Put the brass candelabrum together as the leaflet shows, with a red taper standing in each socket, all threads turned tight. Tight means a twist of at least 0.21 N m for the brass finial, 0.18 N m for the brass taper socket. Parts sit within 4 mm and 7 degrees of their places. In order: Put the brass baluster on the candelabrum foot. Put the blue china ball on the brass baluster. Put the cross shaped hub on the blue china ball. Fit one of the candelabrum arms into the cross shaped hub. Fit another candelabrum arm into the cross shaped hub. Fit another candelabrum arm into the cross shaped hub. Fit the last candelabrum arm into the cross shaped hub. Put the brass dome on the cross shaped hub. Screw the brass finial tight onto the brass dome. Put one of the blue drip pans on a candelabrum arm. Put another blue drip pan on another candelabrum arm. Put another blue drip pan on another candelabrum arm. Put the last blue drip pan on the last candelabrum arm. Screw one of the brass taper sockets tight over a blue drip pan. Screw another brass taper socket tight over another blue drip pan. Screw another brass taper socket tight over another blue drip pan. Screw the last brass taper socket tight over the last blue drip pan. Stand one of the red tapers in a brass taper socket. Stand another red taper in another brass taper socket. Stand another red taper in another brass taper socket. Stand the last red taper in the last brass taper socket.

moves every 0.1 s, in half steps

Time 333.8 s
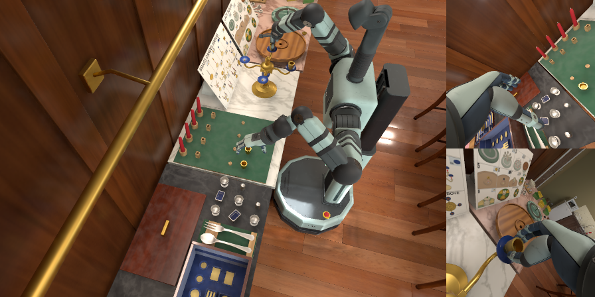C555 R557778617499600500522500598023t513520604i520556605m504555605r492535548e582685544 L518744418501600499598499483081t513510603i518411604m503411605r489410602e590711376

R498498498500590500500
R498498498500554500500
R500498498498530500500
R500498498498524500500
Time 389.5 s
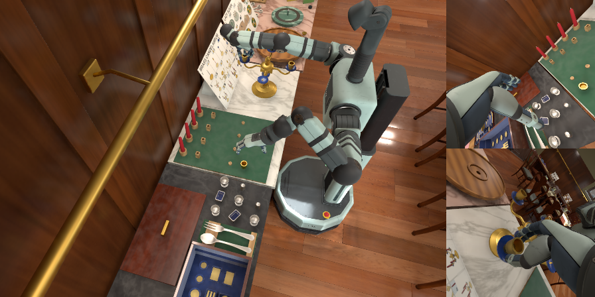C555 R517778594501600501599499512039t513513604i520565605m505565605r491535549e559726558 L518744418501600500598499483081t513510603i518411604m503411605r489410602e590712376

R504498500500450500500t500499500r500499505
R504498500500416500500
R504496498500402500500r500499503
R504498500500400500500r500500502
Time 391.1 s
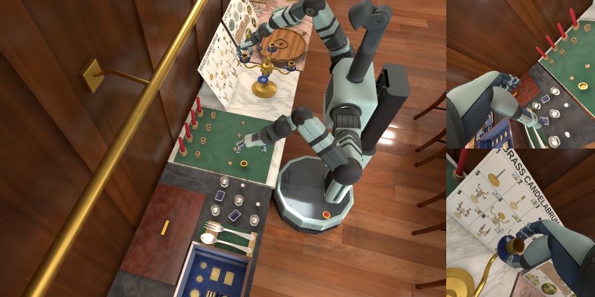C555 R518778594501600501403501524042t512512604i520567605m506567605r491534556e587683562 L518744418501600500598499483081t513510603i518411604m503411605r489410602e590711376

R504498502500464500500
R504500500500488500500
R502500500
hold
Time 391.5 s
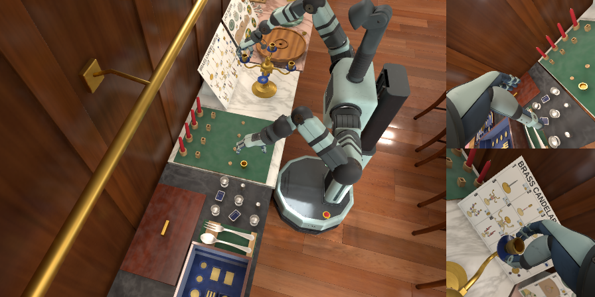C555 R518777594501600501400500508042t512512604i520567605m506567605r491534556e588683566 L518744418501600500598499483081t513510603i518411604m503411605r489410602e590711376

hold
hold
hold
R502500504
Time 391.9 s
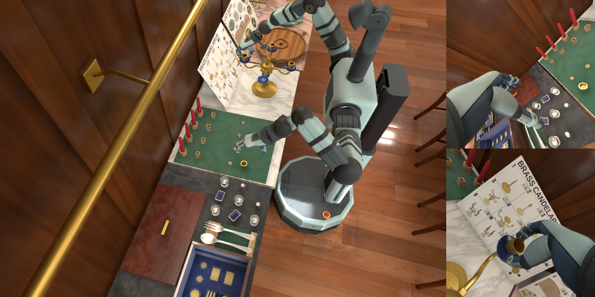C555 R518778594501600501400501508042t512512604i520567605m506567605r491534556e588684566 L518744418501600500598499483081t513510603i518411604m503411605r489410602e590711376

hold
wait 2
R502498500498500500500t500504500i500497500m500496500
R502498500496502500500t500505500i500495500m500495500
Rt500505500m500495500
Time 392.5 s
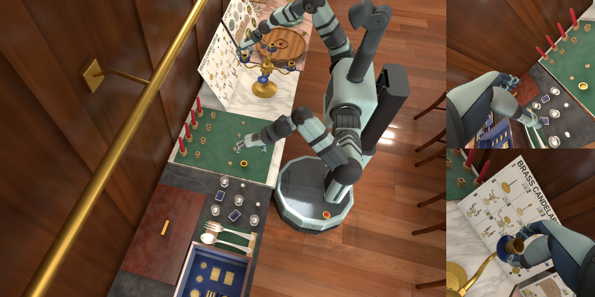C555 R517778594501600499400501509037t513515604i520564605m506564605r491534556e588684567 L518744418501600500598499483081t513510603i518411604m503411605r489410602e590711376

Rt500504500i500495500m500495500
Rt500504500i500495500m500495500
Rt500504500i500495500m500495500
Rt500504500i500495500m500499500
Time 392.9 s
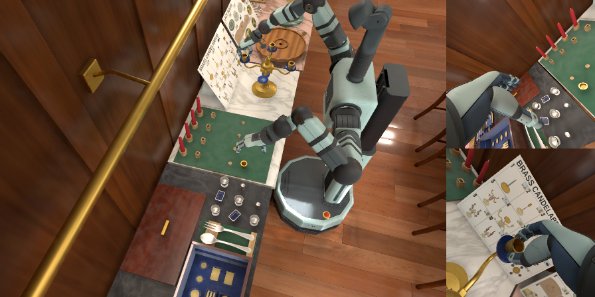C555 R517778594501600499400501509028t513519605i520559605m506559606r491534556e588684567 L518744418501600500598499483081t513510603i518411604m503411605r489410602e590711376

R504500500500504500500t500505499i500498500m500497499
R504500500500522500500t501516496i499493498m499491497r500500498
R504498500500544500500t503526491i498488496m499486494
R502498500500568500500i498487496r500500497
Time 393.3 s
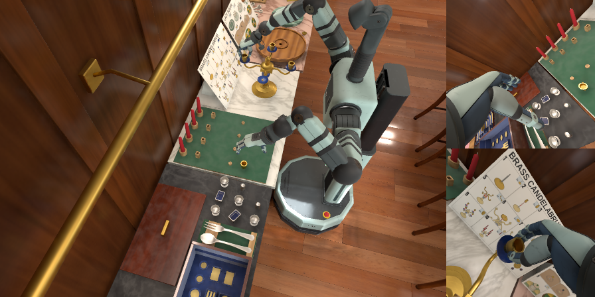C555 R518778594501600499403501526024t512521604i520557605m505557605r491534554e587683563 L518744418501600499598499483081t513510603i518411604m503411605r489410602e590711376

R502498500502582500500t503526491i498486496m500486495
R502498500502576500500t503526490m500486495r500500498
R502498500500560502500t504529488i498484495m500484494r500500498
R502498500500534502500r500500498
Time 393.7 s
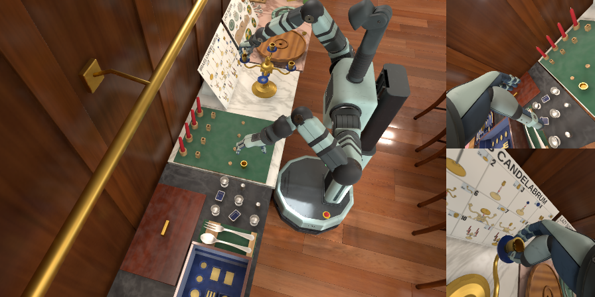C555 R518778594500600499431501572023t511522604i520557605m505557605r491534551e583684550 L518745418501600500598499483081t513510603i518411604m503411605r489410602e590711376

Rr500500498
Ri498485495m499484493r500501498
hold
Rr500501498
hold
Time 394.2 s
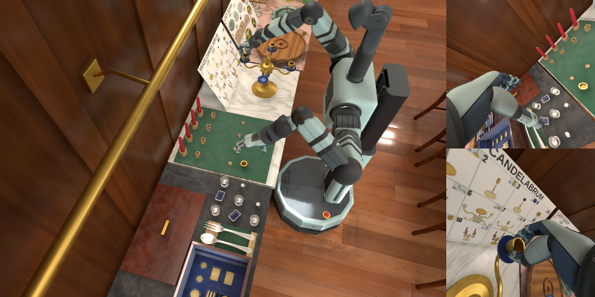C555 R518778594500600499434500575023t511522604i520557605m504557605r491535548e583684548 L518744418501600500598499483081t513510603i518411604m503411605r489410602e590711376

hold
R502496500
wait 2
R502496500500508500500t506530487i497483494m500483492r500501499
R502496500500518500500t507532486m500482492
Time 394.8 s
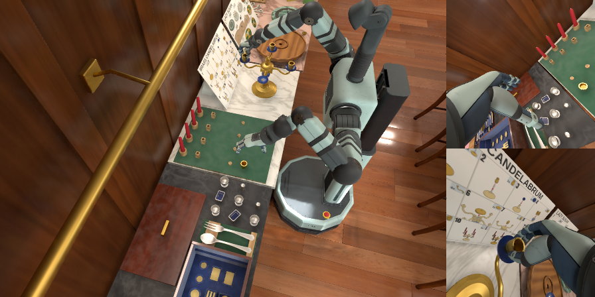C555 R518778594500600499437500578023t511522604i520557605m505557605r491536547e583684548 L518744418501600499598499483081t513510603i518411604m503411605r489410602e590711376

R502498500500526500500
R502496500500530500500i498482494
R502496500500530500500
R500498500500530500500
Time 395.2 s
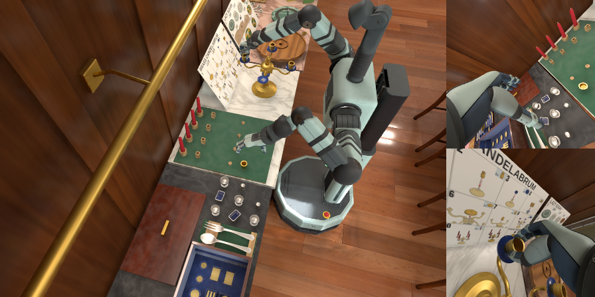C555 R518778594500600500455501589022t512522604i521556605m505557605r491536547e580686545 L518744418501600499598499483081t513510603i518411604m503411605r489410602e590711376

R502496500500532500500
R502496500500532500500
R502498500500532500500
R502498500500532500500
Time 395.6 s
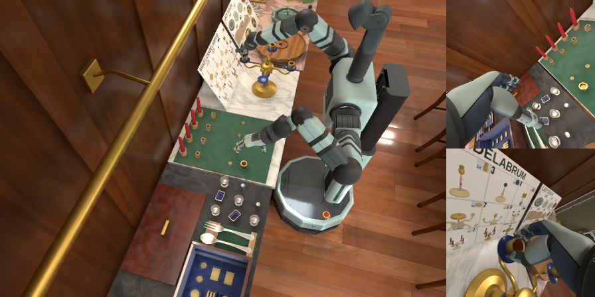C555 R517778594500600500478500598022t511522604i521556605m505557605r491536547e578689543 L518744418501600500598499483081t513510603i518411604m503411605r489410602e590711376

R502496500500532500500
R502496500500530500500
R502498502500522500500t509533485
R502498502500514500500
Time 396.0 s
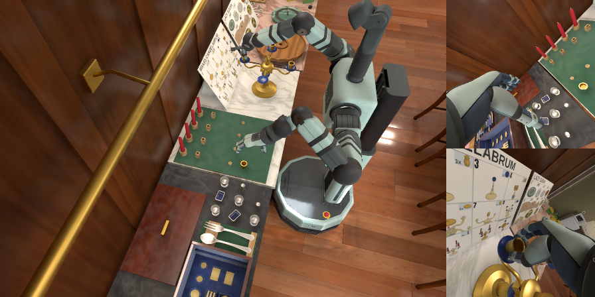C555 R517778594500600500497500600022t510522604i521556605m505557605r491536547e575692542 L518744418501600500598499483081t513510603i518411604m503411605r489410602e590712376

R502496500500512500500
R502496500500512500500
R502498500500510500500t511533485
R502498500500510500500
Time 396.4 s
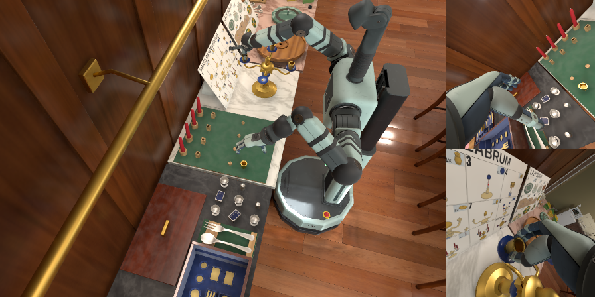C555 R517778594500600500504500600022t510522604i521556605m505557605r491536547e574693542 L518744418501600500598499483081t513510603i518411604m503411605r489410602e590712376

R502496500500512500500
R502496502500512500500
R502500500500498500500
Rt512533485i496482493
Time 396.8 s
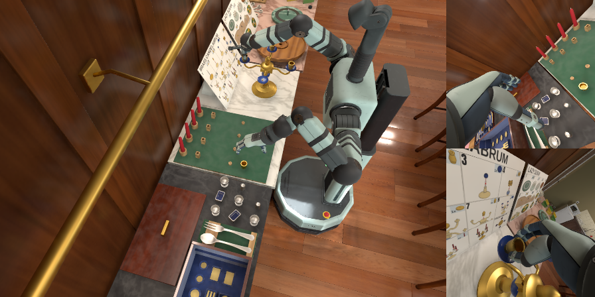C555 R517778594501600500507500600022t511522604i521556605m505557605r491536547e573694542 L518744418501600500598499483081t513510603i518411604m503411605r489410602e590711376

hold
hold
hold
R502498500
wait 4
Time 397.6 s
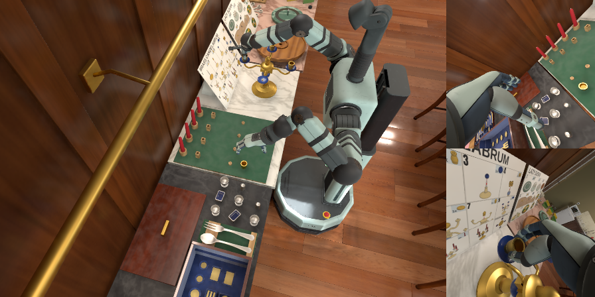C555 R517778594501600500506500600022t511522604i521556605m505557605r491536547e573694542 L518744418501600500598499483081t513510603i518411604m503411605r489410602e590711376

R502498500500506500500
R502498500500512500500t512533484
R502498500500514500500
R502498500500512500500
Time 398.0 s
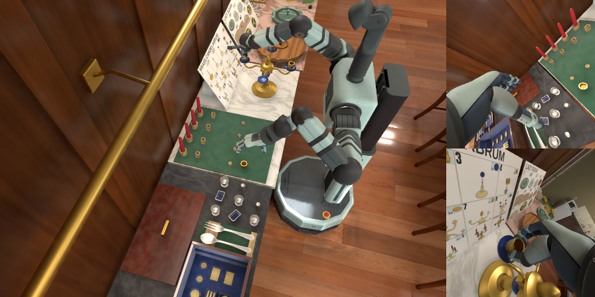C555 R517778594501600500513500599022t512522604i521556605m505557605r491536547e572695542 L518744418501600500598499483081t513510603i518411604m503411605r489410602e590711376

R502498500500508500500
hold
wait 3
Rt506518494i498490497m500490496
R502498500500500500500t499500500i500499500m500499500
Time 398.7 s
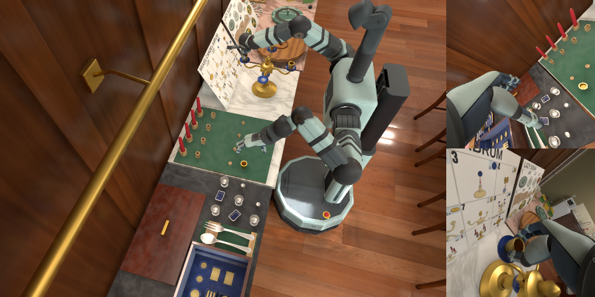C555 R517778594501600500515500599023t512521604i521557605m505557605r491536547e572696542 L518744418501600500598499483081t513510603i518411604m503411605r489410602e590711376

Rt500499500i500501500m500501500
hold
Rt501500500i500501500m500500499
Rm500500499
Rt501495500i500504500m500504500
